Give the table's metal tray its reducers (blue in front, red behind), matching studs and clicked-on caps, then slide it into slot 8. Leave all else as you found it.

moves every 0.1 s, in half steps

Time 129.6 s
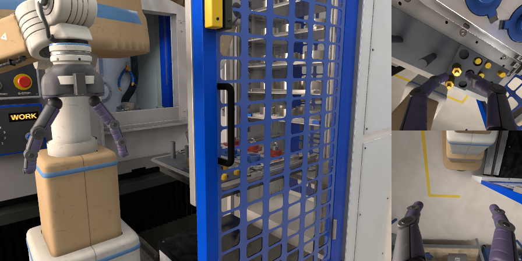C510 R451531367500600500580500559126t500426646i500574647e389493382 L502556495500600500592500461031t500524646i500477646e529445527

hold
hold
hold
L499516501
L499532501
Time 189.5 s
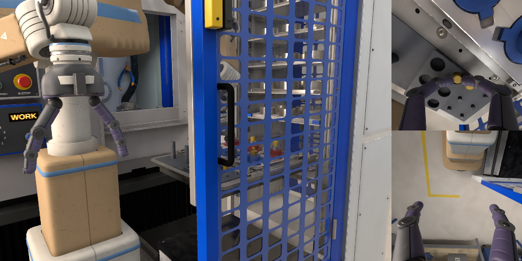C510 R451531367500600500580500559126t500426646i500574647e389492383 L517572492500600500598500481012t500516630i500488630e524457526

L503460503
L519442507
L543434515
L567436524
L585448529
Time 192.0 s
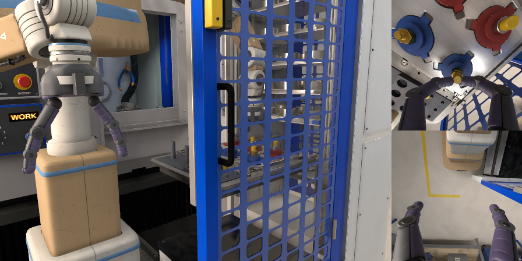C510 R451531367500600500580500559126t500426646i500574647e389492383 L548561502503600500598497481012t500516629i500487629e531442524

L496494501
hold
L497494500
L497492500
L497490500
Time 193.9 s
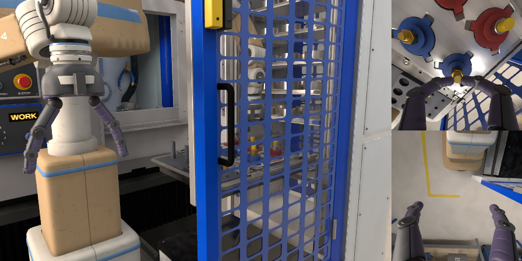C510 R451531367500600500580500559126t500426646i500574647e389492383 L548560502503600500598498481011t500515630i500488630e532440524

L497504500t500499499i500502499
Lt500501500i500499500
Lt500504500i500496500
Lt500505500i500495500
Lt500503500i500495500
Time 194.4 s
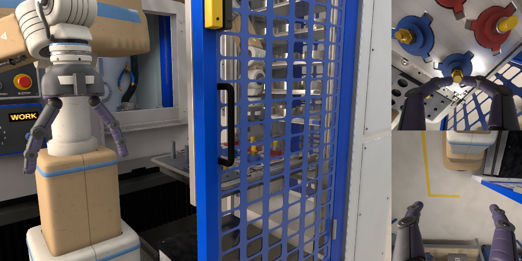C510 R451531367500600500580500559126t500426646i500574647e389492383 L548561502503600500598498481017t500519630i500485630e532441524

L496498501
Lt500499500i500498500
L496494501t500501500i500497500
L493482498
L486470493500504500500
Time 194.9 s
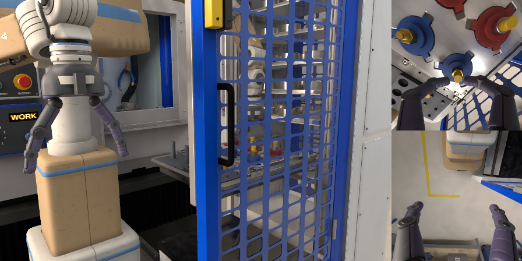C510 R451531367500600500580500559126t500426646i500574647e389492383 L548560502503600500598497481023t500520630i500481631e532440524

L462472478500512500500
L434486462500518503500
L418504452500522503500
L417518451500524503500
L421532453500526503500
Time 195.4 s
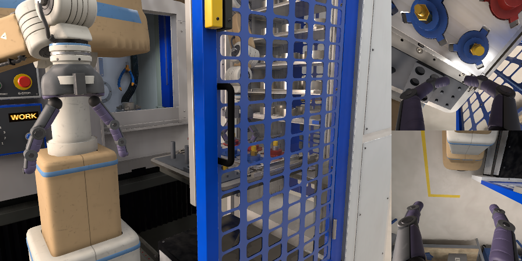C510 R451531367500600500580500559126t500426646i500574647e389492383 L532559493501600500594499466024t500521630i500480631e531442524

L432540459501524501500
L449542470500518500500
L473538484500512500500
L486524493
L494506500500502500500
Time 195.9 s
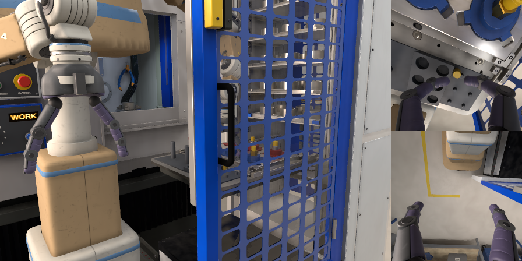C510 R451531367500600500580500559126t500426646i500574647e389492383 L522569486500600500588500453024t500521630i500480631e526457523

hold
hold
L497506500
L497516500
L497520500
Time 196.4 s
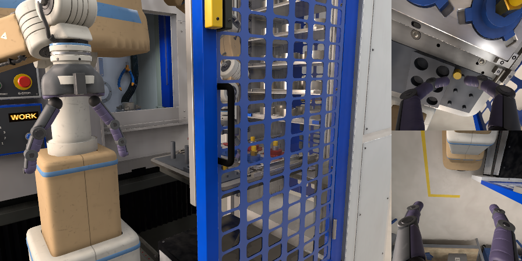C510 R451531367500600500580500559126t500426646i500574647e389492383 L522571486500600500588500453024t500521630i500480631e525458523

L499516499
L497508500
hold
hold
Lt500494500i500505500
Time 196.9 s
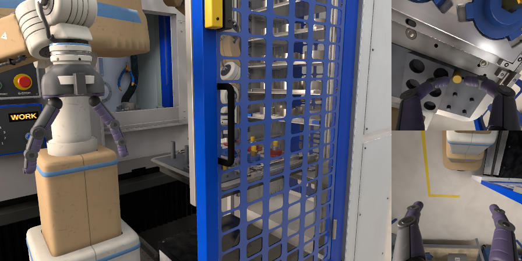C510 R451531367500600500580500559126t500426646i500574647e389492383 L522573486500600500588500453024t500521630i500480631e524460523

hold
Lt500495500i500505500
Lt500497500i500505500
Lt500498500i500505500
Lt500498500i500504500
Lt500500499i500503498
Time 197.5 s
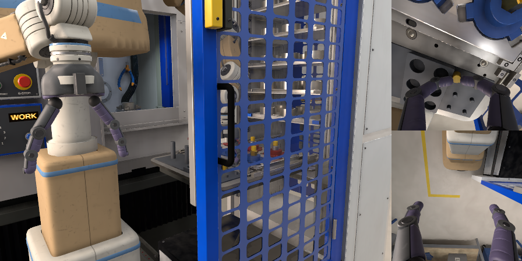C510 R451531367500600500580500559126t500426646i500574647e389492383 L522573486500600500588500453011t500514631i500486631e524460523

Lt500498497i500506496
hold
Lt500496498i500506497
hold
L497496500t500495498
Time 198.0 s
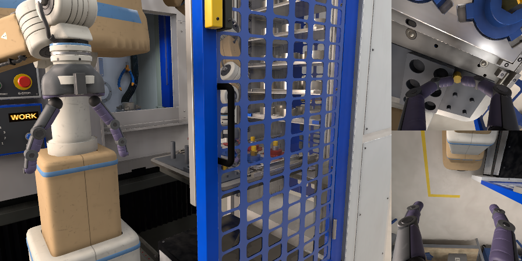C510 R451531367500600500580500559126t500426646i500574647e389492383 L522573486500600500588500453012t500515630i500487630e524460523

hold
L499494501
hold
L499494501
L497490500
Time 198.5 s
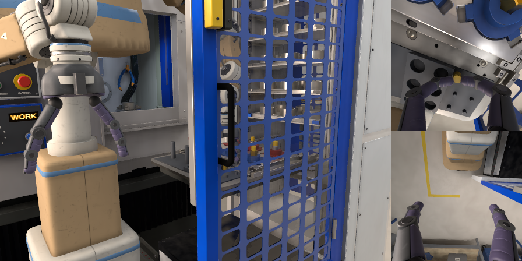C510 R451531367500600500580500559126t500426646i500574647e389492383 L522573486500600500588500453012t500515630i500487631e525460523

L497478500
L498462504500502500500
L503446521500506500500
L509438543500512500500
L511442567500516500500
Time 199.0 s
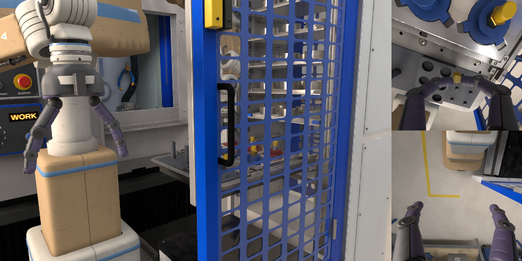C510 R451531367500600500580500559126t500426646i500574647e389492383 L523563490500600500586500449012t500515630i500487631e529448525

L515450583500516500500
L517460592499516501500
L518468596499518501500
L520476598500518500500
L518484593500516500500
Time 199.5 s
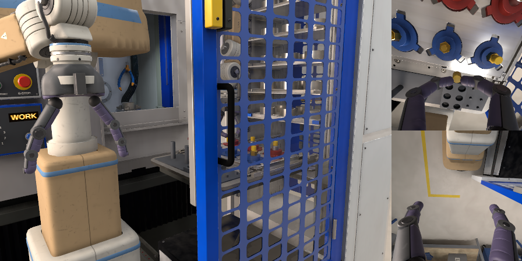C510 R451531367500600500580500559126t500426646i500574647e389492383 L528554513500600500577500437011t500515630i500487631e535428522

L515494577499514499500
L509504553499510499500
L501506528
hold
hold
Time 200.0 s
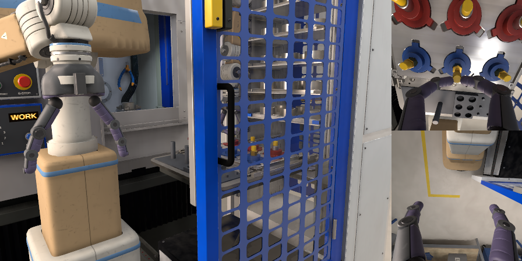C510 R451531367500600500580500559126t500426646i500574647e389492383 L531554525500600500572500431011t500515630i500487631e534428523

hold
hold
hold
L497498497
hold
hold
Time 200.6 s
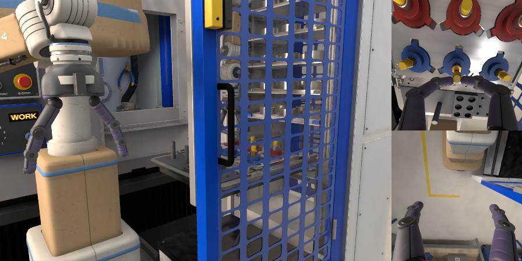C510 R451531367500600500580500559126t500426646i500574647e389492383 L531555525500600500573500431011t500515630i500487631e534428523

hold
L496506501
L496514501
L496516501
L499514501
L497514500
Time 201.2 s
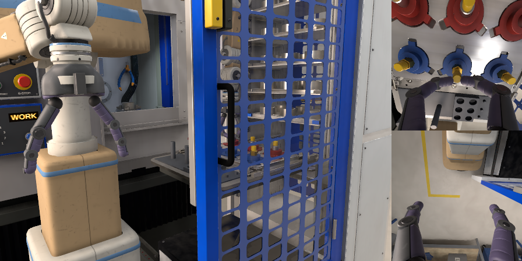C510 R451531367500600500580500559126t500426646i500574647e389492383 L531558525500600500573500431011t500515630i500487631e533431525

L497514500
L497514500
L499514501
L497508500
hold
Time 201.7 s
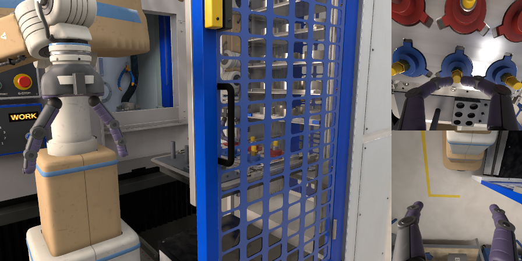C510 R451531367500600500580500559126t500426646i500574647e389492383 L531561525500600500573500431012t500515629i500486630e532435526

L497498500
L497494500
L497492500
hold
L494492500
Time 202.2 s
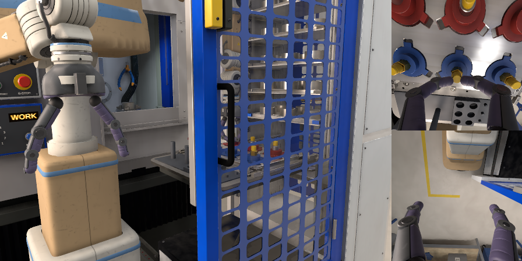C510 R451531367500600500580500559126t500426646i500574647e389492383 L531561525500600500573500431011t500515630i500487631e532434526

L496490501
L496490501
L499490501
hold
hold
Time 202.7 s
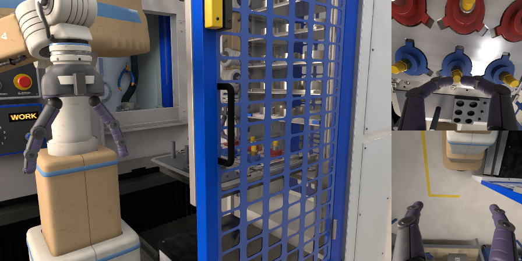C510 R451531367500600500580500559126t500426646i500574647e389492383 L531560525500600500573500431011t500515630i500487631e532433525

hold
L497500500
L497504500
L497504500
hold
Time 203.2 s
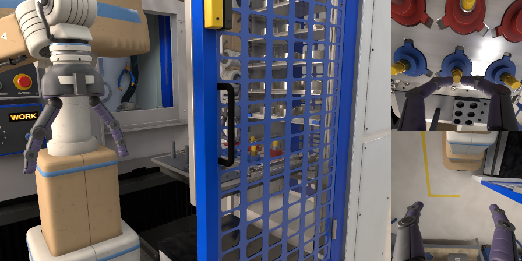C510 R451531367500600500580500559126t500426646i500574647e389492383 L531561525500600500573500431011t500515630i500487631e532434526

hold
hold
Lt500499501i500505500
Lt500509509i500491510
Lt500534518i500466518
Lt500552515i500450516
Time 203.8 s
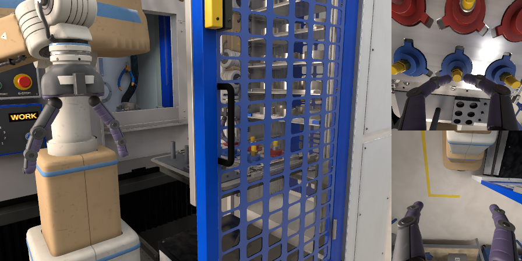C510 R451531367500600500580500559126t500426646i500574647e389492383 L531561525500600500573500431021t500520637i500483637e532434526

Lt500544505i500455505
Lt500525498
Lt500511497i500484497
Li500492498
Lt500503499
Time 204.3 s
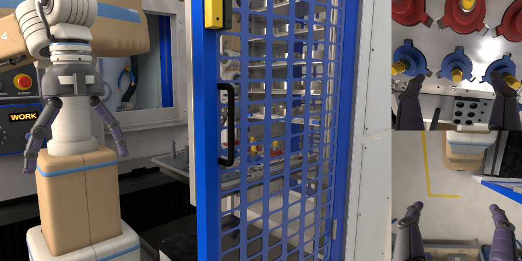C510 R451531367500600500580500559126t500426646i500574647e389492383 L531561525500600500573500431126t500574646i500427647e532434526

Lt500499500i500501500
L496484501t500486500i500512500
L496464501t500487500i500512500
L484456490509504492500t500490499i500511499
L462458472520512477500t500494500i500510500
